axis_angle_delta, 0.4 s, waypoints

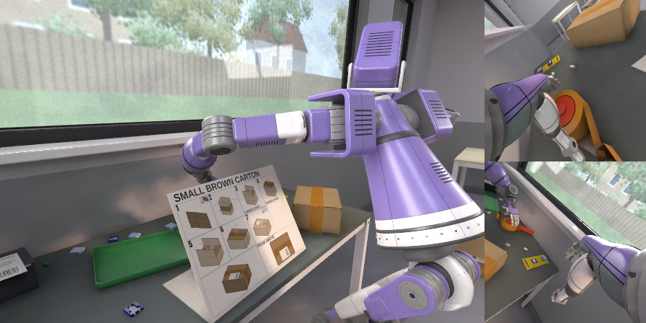R 470 -291 341, 18 19 -97, 68 68 26, 78, tips 15 0 125, 21 94 126, 4 94 126, -12 94 122. L 494 338 59, 4 -4 -100, -25 97 -4, 96, tips 15 31 112, 21 -124 112, 4 -125 113, -12 -125 110. Base. Camera -449 781 477, 84 -49 -22, -50 -87 2

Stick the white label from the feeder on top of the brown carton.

right thumb: 0.0 0.0 0.0; middle: 0.0 0.0 0.0; ring: 0.0 0.0 0.0
left position: -0.5 -0.4 16.4; rotation: -0.23 -0.19 0.96 26.2; thumb: -0.1 0.1 0.0; index: 0.0 0.0 0.0; middle: 0.0 0.0 0.0; ring: 0.0 0.0 0.0
